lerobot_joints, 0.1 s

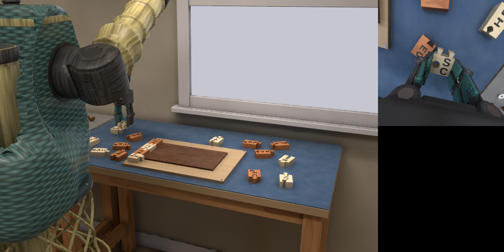R joints 113 -3 34 83 -45 -43 57, 791 88 82, 0 1 -100, 7 100 1, 43. Torso joints 717. Base. Camera -841 -752 678, 90 29 -33, 30 -95 -1
{"j1.pos": 113.3, "j2.pos": -2.5, "j3.pos": 33.6, "j4.pos": 83.1, "j5.pos": -45.5, "j6.pos": -43.4, "j7.pos": 57.0, "grip.pos": 38, "t1.pos": 717.2, "forward.pos": 0.0, "left.pos": 0.0, "turn_left.pos": 0.0}

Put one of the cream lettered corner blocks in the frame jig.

{"j1.pos": 115.1, "j2.pos": 1.4, "j3.pos": 31.5, "j4.pos": 87.9, "j5.pos": -47.3, "j6.pos": -41.3, "j7.pos": 56.8, "grip.pos": 30, "t1.pos": 716.8, "forward.pos": 0.0, "left.pos": 0.0, "turn_left.pos": 0.0}
